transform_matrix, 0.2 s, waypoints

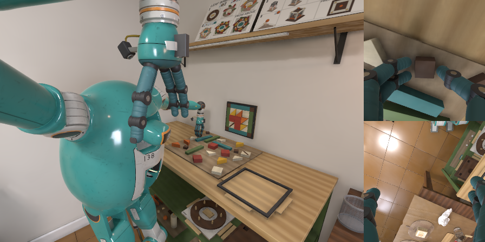R 327 -250 452, 0 0 -100, 0 100 0, 126, tips 0 -75 146, 12 74 147, -12 74 147. L 88 768 31, 0 0 -100, 18 98 0, 36, tips 0 27 145, 12 -26 146, -12 -26 146. Base. Camera 472 -506 534, -38 88 -28, 92 39 0
right matrix: -1.000 0.003 0.000 0.327 0.003 1.000 0.001 -0.250 0.000 0.001 -1.000 0.452; gripper: 0.126; thumb: 0.000 -0.075 0.146; index: 0.012 0.074 0.147; middle: -0.012 0.074 0.147
left matrix: -0.984 0.177 0.002 0.088 0.177 0.984 -0.005 0.768 -0.003 -0.005 -1.000 0.031; gripper: 0.036; thumb: 0.000 0.027 0.145; index: 0.012 -0.026 0.146; middle: -0.012 -0.026 0.146
base: 0.000 0.000 0.000

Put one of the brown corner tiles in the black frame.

right matrix: -1.000 0.003 -0.001 0.327 0.003 1.000 0.001 -0.250 0.001 0.001 -1.000 0.451
left matrix: -0.984 0.176 0.000 0.087 0.176 0.984 -0.005 0.768 0.000 -0.005 -1.000 0.029; gripper: 0.033; thumb: 0.000 0.025 0.146
